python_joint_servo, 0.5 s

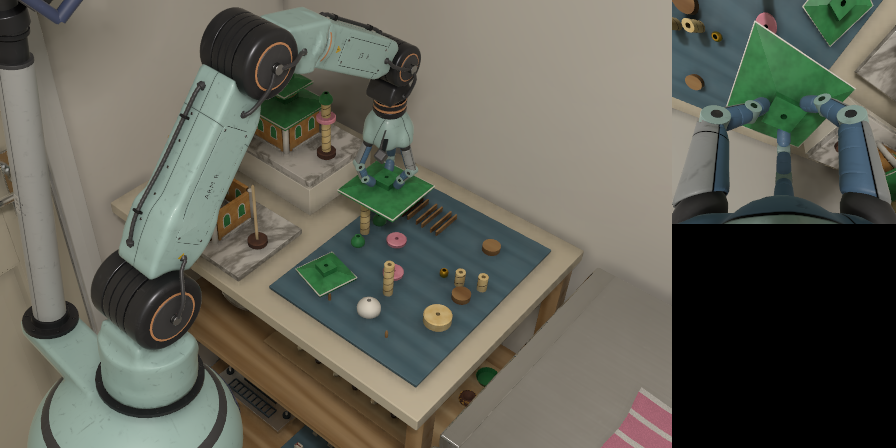R joints -3 24 91 -1 58 -91, 518 26 172, 1 0 -100, -7 100 0, 40, tips 0 -26 146, 26 14 146, -25 14 146. Torso joints 279. Base. Camera -419 -787 1180, 52 53 -67, 71 -70 0
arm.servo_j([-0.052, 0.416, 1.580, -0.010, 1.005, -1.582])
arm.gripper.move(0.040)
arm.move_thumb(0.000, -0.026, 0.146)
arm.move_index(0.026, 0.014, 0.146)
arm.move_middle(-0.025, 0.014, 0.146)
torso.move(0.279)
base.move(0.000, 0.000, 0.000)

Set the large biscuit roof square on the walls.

arm.servo_j([-0.260, 0.244, 1.737, -0.035, 1.030, -1.372])
arm.gripper.move(0.025)
arm.move_thumb(0.000, -0.021, 0.144)
arm.move_index(0.016, 0.010, 0.143)
arm.move_middle(-0.015, 0.009, 0.143)
